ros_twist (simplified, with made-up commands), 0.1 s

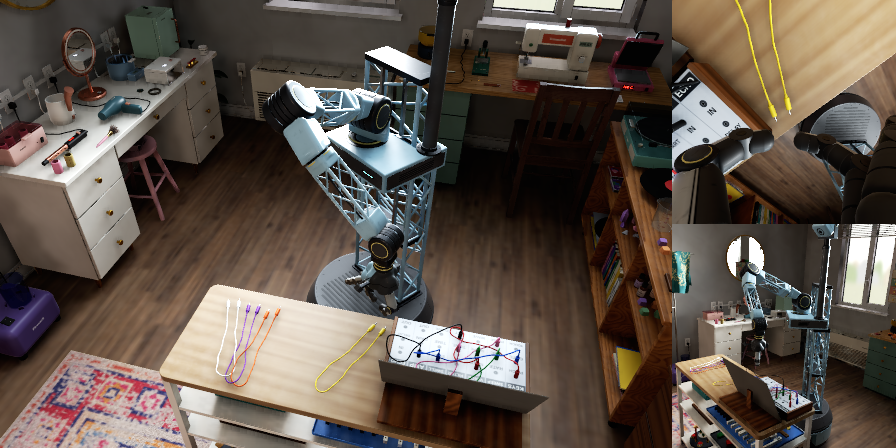R 392 474 130, 0 -6 -100, -6 -100 6, 23, tips 0 -24 158, 30 125 157, 0 22 160, -30 125 157. Base. Camera 1190 1318 1410, -46 -62 -63, -80 60 0

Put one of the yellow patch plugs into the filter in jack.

twist: {linear: {x: 0.028, y: -0.039, z: -0.198}, angular: {x: -0.02, y: 0.07, z: -0.72}}
gripper: {position: 0.023}
thumb: {thumb_x: 0.000, thumb_y: 0.000, thumb_z: 0.000}
index: {index_x: 0.000, index_y: 0.000, index_z: 0.000}
middle: {middle_x: 0.000, middle_y: 0.000, middle_z: 0.000}
ring: {ring_x: 0.000, ring_y: 0.000, ring_z: 0.000}
cmd_vel: {linear: {x: 0.000, y: 0.000}, angular: {z: 0.00}}
